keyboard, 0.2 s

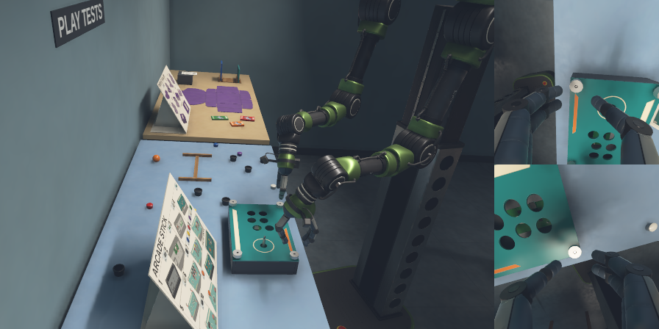R 182 689 1154, 1 100 8, 9 -8 99, 44, tips 0 -31 146, 12 30 147, -12 30 146. L 202 692 885, 6 100 1, -100 6 -5, 42, tips 0 30 146, 12 -29 147, -12 -29 147. Base. Camera 820, 4 46 89, 100 -8 0

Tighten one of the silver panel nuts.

R> x1 L> a1 r2 q7 l1 x1
